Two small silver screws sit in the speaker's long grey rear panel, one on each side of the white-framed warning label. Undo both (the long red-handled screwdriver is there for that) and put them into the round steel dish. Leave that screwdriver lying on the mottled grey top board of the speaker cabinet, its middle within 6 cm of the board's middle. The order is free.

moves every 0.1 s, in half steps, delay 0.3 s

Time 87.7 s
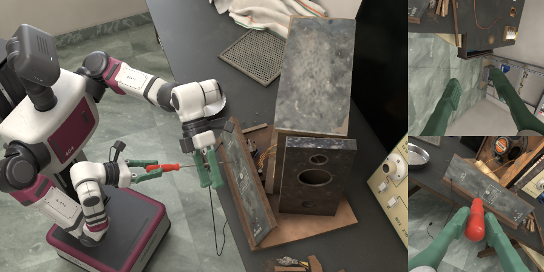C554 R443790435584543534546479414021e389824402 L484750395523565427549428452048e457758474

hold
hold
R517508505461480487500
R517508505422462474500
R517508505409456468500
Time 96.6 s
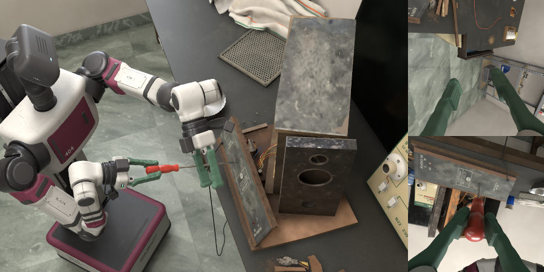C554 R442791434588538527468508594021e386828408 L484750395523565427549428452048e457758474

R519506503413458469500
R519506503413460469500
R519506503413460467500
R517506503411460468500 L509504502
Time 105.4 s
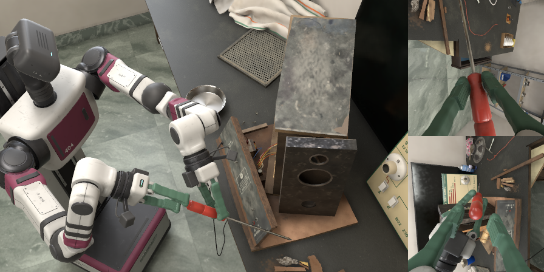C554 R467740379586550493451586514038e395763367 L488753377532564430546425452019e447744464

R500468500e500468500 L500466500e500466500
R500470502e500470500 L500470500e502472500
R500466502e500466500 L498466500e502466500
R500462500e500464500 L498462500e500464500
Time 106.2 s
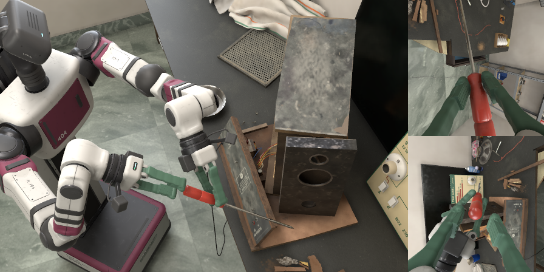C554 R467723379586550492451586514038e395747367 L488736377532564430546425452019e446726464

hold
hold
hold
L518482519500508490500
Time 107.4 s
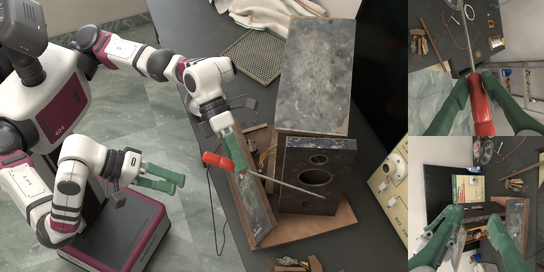C554 R468719379586550493451586514038e394743367 L503723392536559428517420442019e454722474

L546484593524512477500
L544490594525510479500
L542494594525510479500
L542500594525512479500
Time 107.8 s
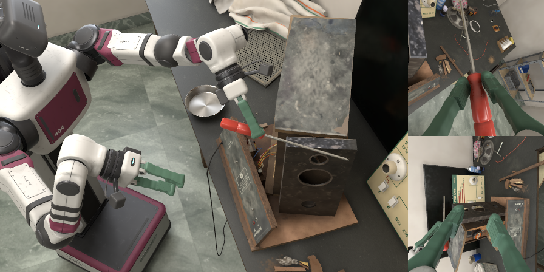C554 R467719379586550493451586514038e394743367 L514718412540563433494429430019e459719484

L544506596523512481500
L546510595523510481500
L546514593523510481500
L545518591521512482500
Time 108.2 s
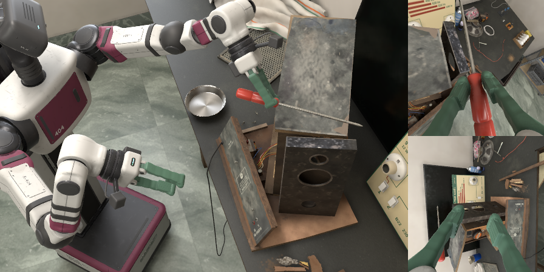C554 R467719379586550493451586514038e394743367 L523716433546567442476446419019e463718494

L547522589521512482500
L549524587521510480500
L549528587520510478500
L550532584520510478500
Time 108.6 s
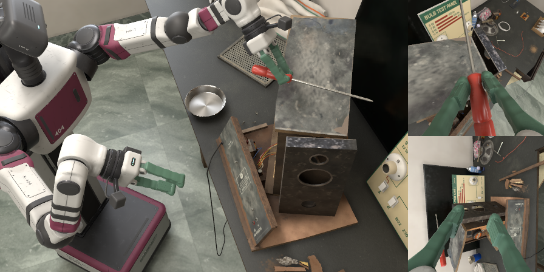C554 R467719379586550493451586514038e394743367 L534720454550570449462464415019e465719505

L550534584520508478500
L548536585520508478500
L543538577518506478500
L528542552512504486500
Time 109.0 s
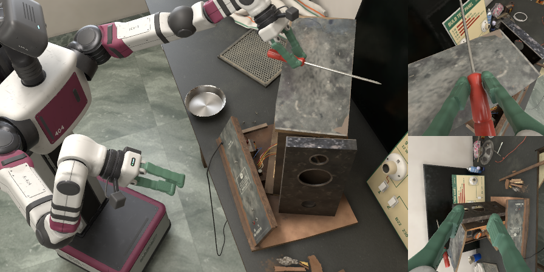C554 R467719379586550493451586514038e394743367 L545726473557569455451485414019e467722514

L513546524507502493500
L503540508
L500528500
L498518498
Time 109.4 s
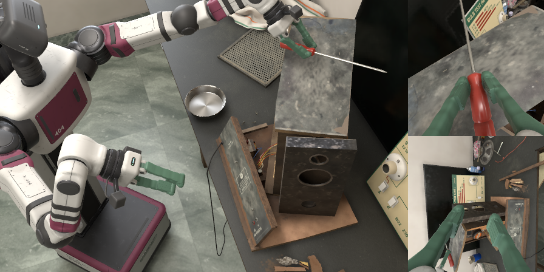C554 R467719380586550493451586513038e394743367 L554735489565565460446503416019e468729523

L498514498500500500523
hold
hold
hold
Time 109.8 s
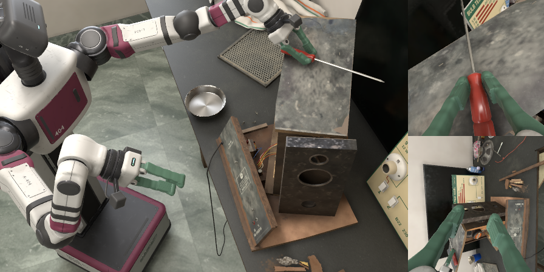C554 R467719379586550492451586514038e394743367 L555742490565565461446505416019e468735525

hold
hold
hold
L501508496
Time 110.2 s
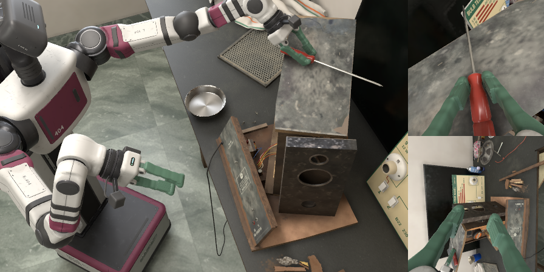C554 R467719379586550492451586514038e394743367 L555743490566564461446505416023e468736525

hold
R502500500
hold
hold
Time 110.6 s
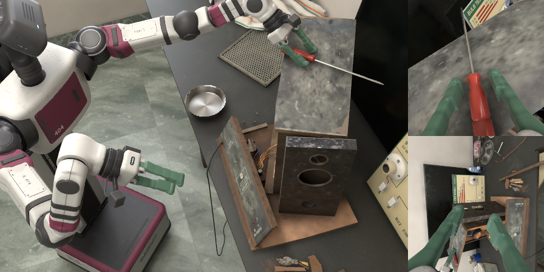C554 R467719380586550492451586513038e394743367 L554742490566564461446505416042e468736525

hold
R504502497 L489482504
L474452511500500502500
L452428505490508502500
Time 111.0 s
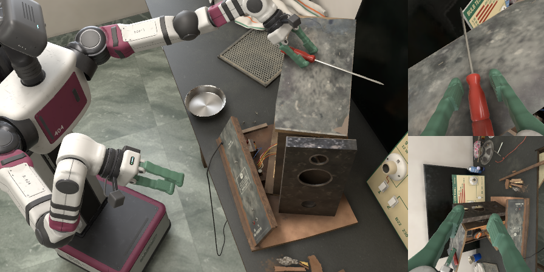C554 R467719380586550492451586514038e394743367 L554742490566564461446505416042e468736525

L431424488480518504474
L426448463469528508500
L429472438461536511500
L430484430457540512500
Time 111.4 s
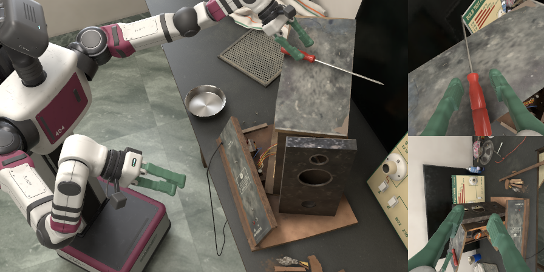C554 R468720379586550492451586514038e394743367 L549733491564564458444502417042e467734529

L424484429456544514500
L415480438459546518500
L407478448461546519500
L403478459461546521500
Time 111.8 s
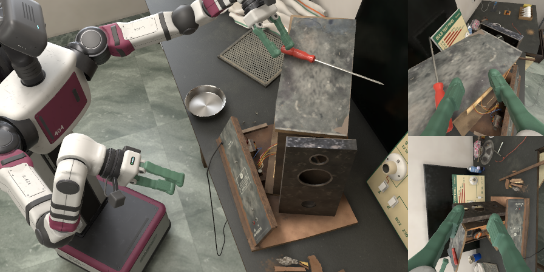C554 R467719380586550493451586513038e394743367 L532725480547552429426478436036e467738533

L402480467464546523500
L404480477466548525500
L404480485468550524500
L406480495470550526500
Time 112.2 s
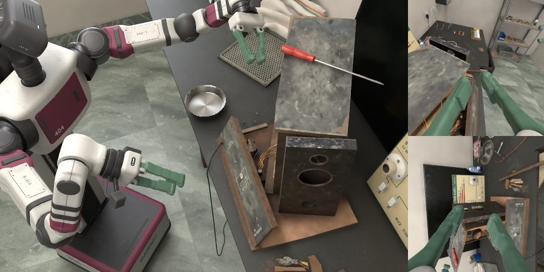C554 R467719379586550493451586514038e394743367 L513720468513532406416453473016e466746533

L407482505472552526500
L412482516472552526500
L417484524472554526500
L425486532474554523500
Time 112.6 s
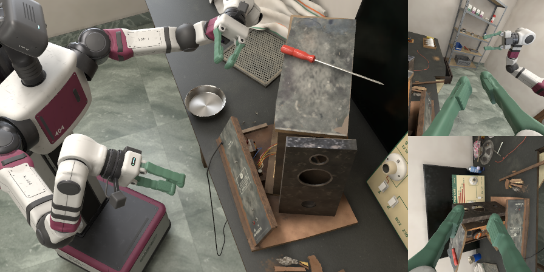C554 R467719379586550493451586514038e394743367 L492716465474508404424437515016e466754531

L430488539476554523500
L437492546475554521500
L445494553475556521500
L454498557477556520500
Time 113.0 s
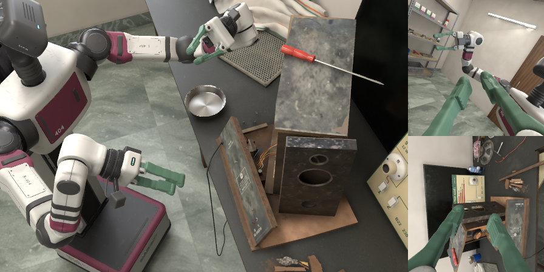C554 R467719379586550492451586514038e394743367 L473713470441482422450432553016e464764527

L465502561477556519500
L473508564477556517500
L481512563476556515500
L491518563474556515500
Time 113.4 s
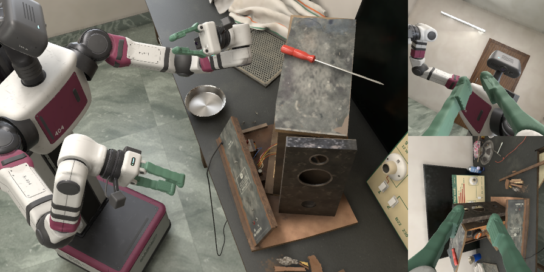C554 R467719379586550492451586514038e394743367 L461711481420460455487438578016e462773521

L501522561474556513500
L511528559474556511500
L518534556474556511500
L525542548472554511500
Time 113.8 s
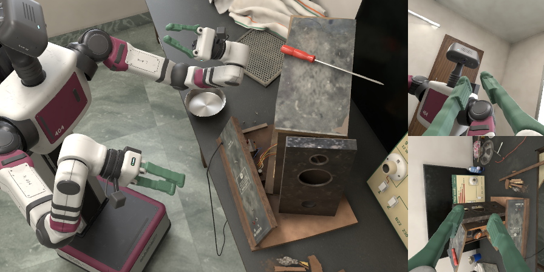C554 R467719379586550492451586514038e394743367 L456714495416447499528454584016e458780513

L532546541471554509500
L541552533471554507500
L545556524471552507500
L549560513469552508500
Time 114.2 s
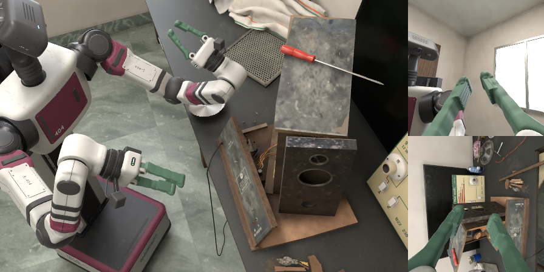C554 R467719379586550492451586514038e394743367 L460722508429444543564474572016e452787504

L555562502469554508500
L559564489469552508500
L561566477471552505500
L562568464469552506500
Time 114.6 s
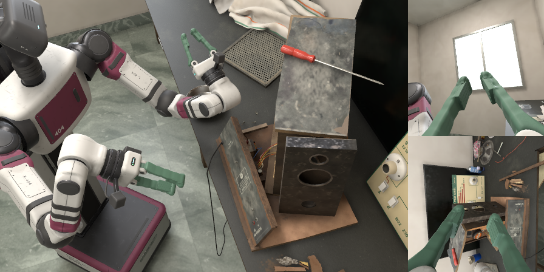C554 R467719379586550492451586514038e394743367 L470734513457454578589492545016e446790494

L565570453469552506500
L564570439469552506500
L562568427469552506500
L560568418469550506500
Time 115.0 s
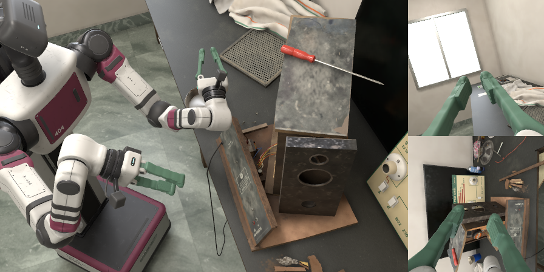C554 R467719379586550492451586514038e394743367 L484749508494474596600503507016e440791485

L556568408469550506500
L549566401467550506500
L542564397467548506500
L535564394467546508500
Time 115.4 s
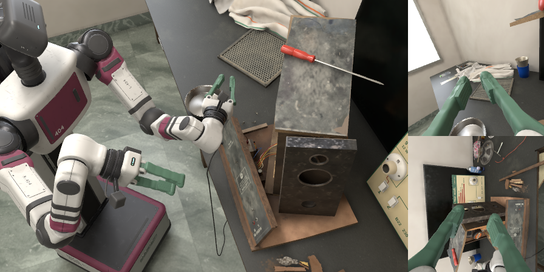C554 R467719379586550492451586514038e394743367 L497765492532497595595504468016e436790477

L528562389465544509500
L520560387463540509500
L511560386461540511500
L503560386460538514500
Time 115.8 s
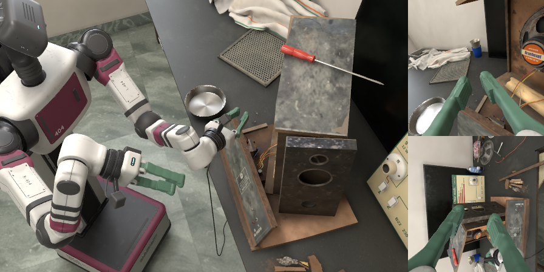C554 R467719379586550492451586514038e394743367 L507779469563521575577496437016e433788472

L495558385458534516500
L487558384457532518500
L483558387455530519500
L483558397459526518500
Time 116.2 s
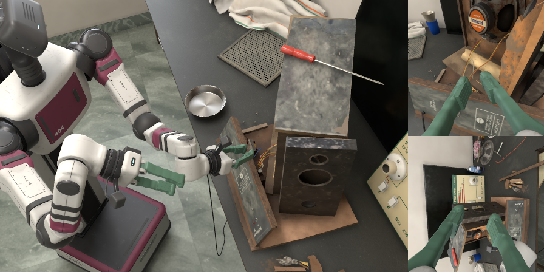C554 R467719379586550492451586514038e394743367 L509793444577545545557480421016e433784469

L486558415466522516500
L496556444481514510500
L507552470
L516540489498502500500
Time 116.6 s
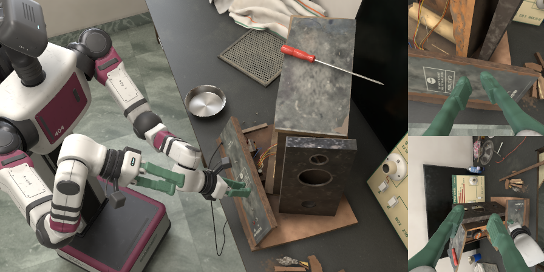C554 R467719379586550492451586514038e394743367 L505806419576564511544461419016e434780467

L522524500
L517510503
hold
hold
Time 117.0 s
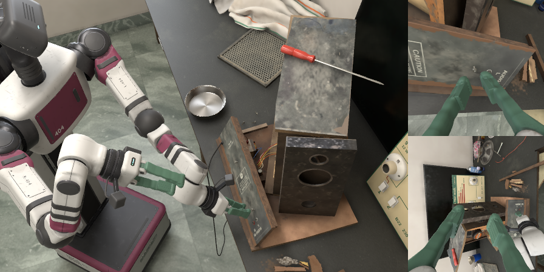C554 R467719379586550492451586514038e394743367 L505817410573568502542456420016e437774465

L500500500
hold
hold
L507498505
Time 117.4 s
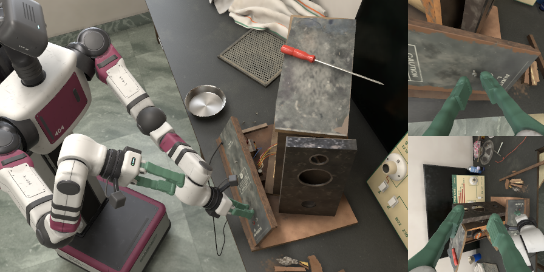C554 R467719379586550492451586514038e394743367 L507818410573568501542456420016e438772464

L511498506
L513500506
L511502504
L507504503
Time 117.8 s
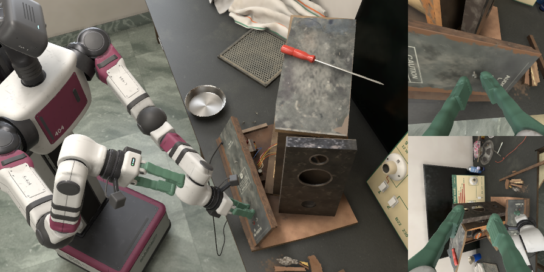C554 R467719379586550492451586514038e394743367 L508818411573568501541456420016e439772465

L504502501
L504502501
hold
hold
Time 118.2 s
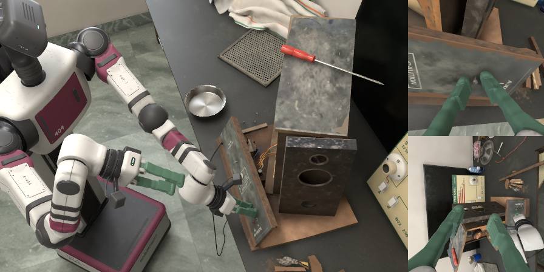C554 R467719379586550492451586514038e394743367 L510819412573568501541456420016e440769464

L504502501500500500492
L504502501500500500492
L504502501500500500492
hold
L504502501500500500494
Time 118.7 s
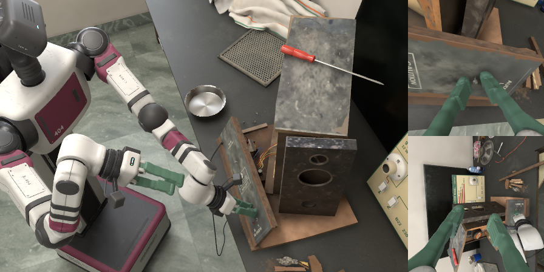C554 R467719379586550492451586514038e394743367 L510819412573568501541456420016e441768464

hold
hold
hold
hold
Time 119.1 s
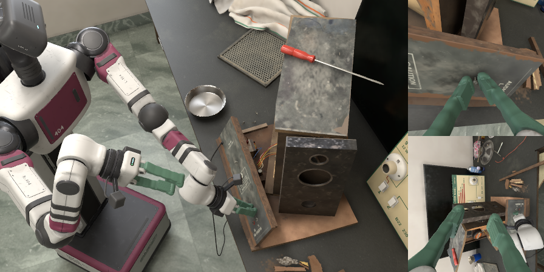C554 R467719379586550492451586514038e394743367 L510819412573568501542456420008e441768464

hold
hold
hold
hold
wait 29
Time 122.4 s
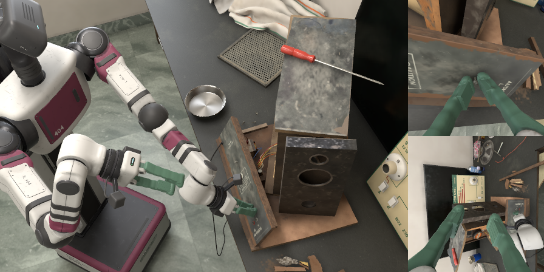C554 R467719379586550492451586514038e394743367 L510819412573568501542456420007e441768464

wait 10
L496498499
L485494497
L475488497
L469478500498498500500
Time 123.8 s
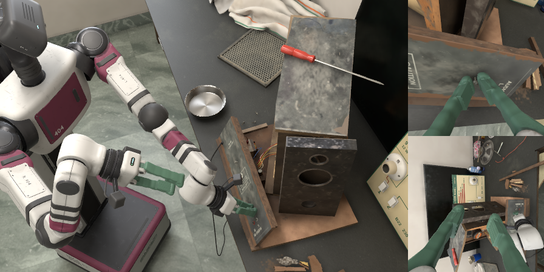C554 R467719379586550493451586514038e394743367 L510819412574568501542456420007e441768464

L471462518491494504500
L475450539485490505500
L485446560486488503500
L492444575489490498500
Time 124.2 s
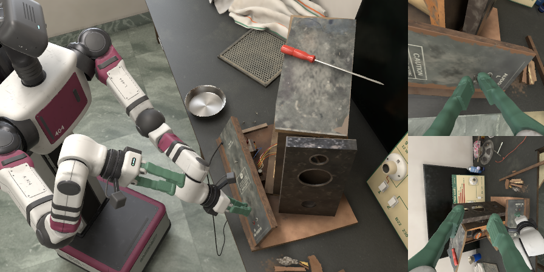C554 R467719379586550493451586514038e394743367 L505815411573568500543455422008e437776466

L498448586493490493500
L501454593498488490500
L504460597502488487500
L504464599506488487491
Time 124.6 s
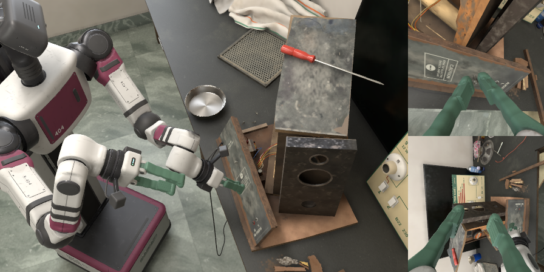C554 R467719379586550493451586514038e394743367 L501802425573569498548447430009e432789473

L505470601510488486500
L503474603513486483500
L501478604515486483500
L499482606517486485500
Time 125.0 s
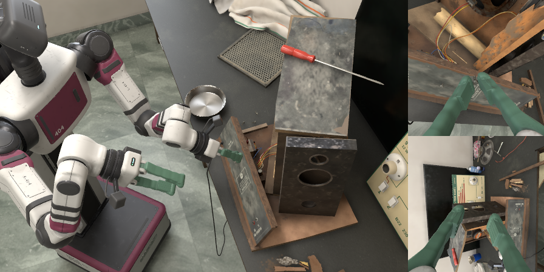C554 R467719379586550493451586514038e394743367 L502794447578562504548443433008e430797482

L495488607522484488500
L493494607524484489500
L491500605525484491500
L487508604528484495500
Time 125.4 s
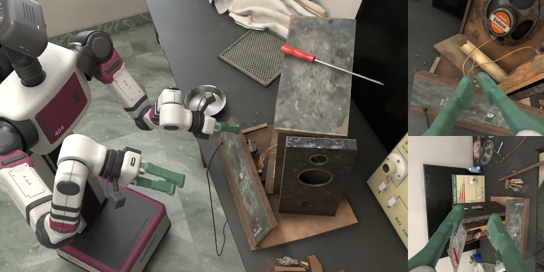C554 R467719379586550493451586514038e394743367 L501789470584551518548446431007e428804493

L483520603528486499500
L478530600529488503500
L474542592526488509500
L469554583523490516500
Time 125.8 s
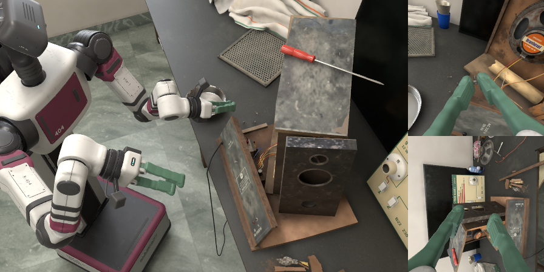C554 R467719379586550493451586514038e394743367 L498790493584542536553457427007e424809506

L465562574520490519500
L462568568518492521500
L457570563515492526500
L452572558509492527500
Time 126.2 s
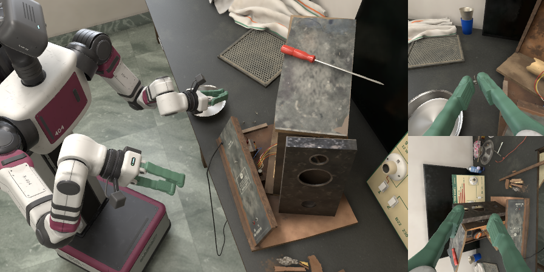C554 R467719379586550493451586514038e394743367 L492801512577540550561476425007e417812522

L454564549507492525500
L463550539506494519500
L476532523503496514500
L491514508
